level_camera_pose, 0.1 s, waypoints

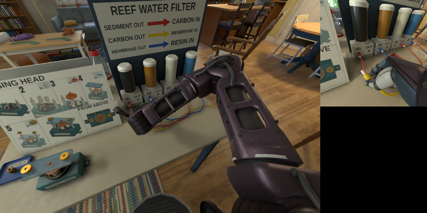R -121 420 320, -53 83 15, 39 8 92, 8, tips 17 26 106, 18 50 106, 4 45 102, -8 31 50, -17 32 45. Base. Camera 499, 0 72 69, 100 0 0
R470605330447583515539508592008t500500500i500500500m500500500r500500500l500500500 B500500500

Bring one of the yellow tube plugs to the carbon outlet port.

R474608342454587519563517576000t499519494i499491497m500494497
